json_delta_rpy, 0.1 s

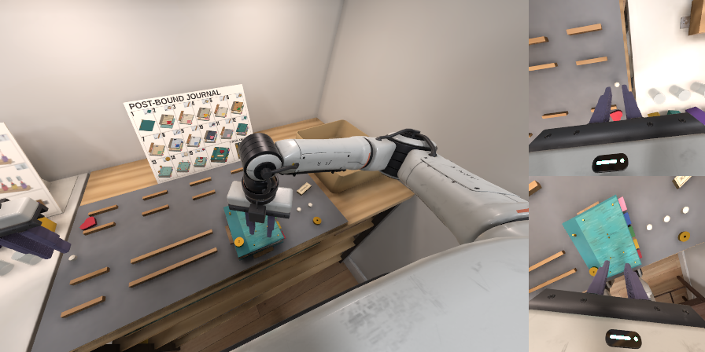R 353 -97 80, 0 1 -100, -50 -86 -1, 35. L 488 407 75, 0 0 -100, -5 100 0, 25. Base. Camera 145 -28 527, 64 -24 -73, -35 -94 0

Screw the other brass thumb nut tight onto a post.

{"right": {"position": {"x": 0.0, "y": -10.5, "z": -0.5}, "rotation": {"roll": 0.0, "pitch": 0.0, "yaw": 8.4}}}
